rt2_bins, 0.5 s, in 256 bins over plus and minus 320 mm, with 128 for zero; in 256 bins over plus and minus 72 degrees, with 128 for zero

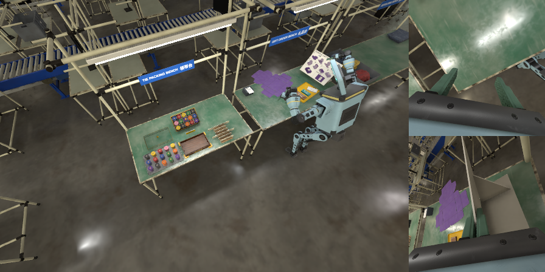R 658 -535 1100, 64 46 -62, 13 -86 -50, 3. L 352 486 1092, 22 0 -98, -68 -71 -15, 80. Base. Camera -472 1828 2548, 48 -20 -85, -44 -90 -4

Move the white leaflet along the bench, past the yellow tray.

0 128 119 112 128 128 128 255 128 128 128 128 128 128 70 128 128 128
